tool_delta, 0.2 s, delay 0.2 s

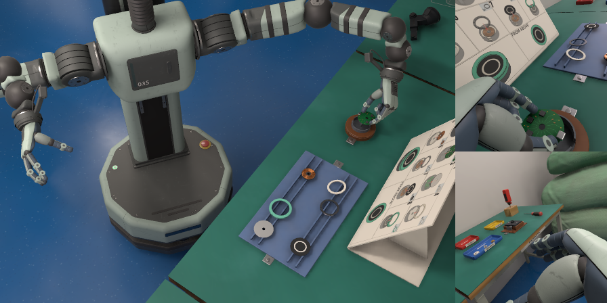R -413 1090 791, 79 45 -41, -44 -5 -90, 81, tips 13 -10 103, 18 89 104, 3 90 105, -11 90 102. L 397 1249 1072, -58 79 -20, -35 -2 94, 22, tips 13 -15 105, 13 -63 105, 5 -37 57, -9 -35 51. Base. Camera 2089, -1 80 60, 100 1 0

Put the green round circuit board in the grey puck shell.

R500500500500500500500 L503501517501500501497t500498500i500502500m500500499r500500499 B500500500
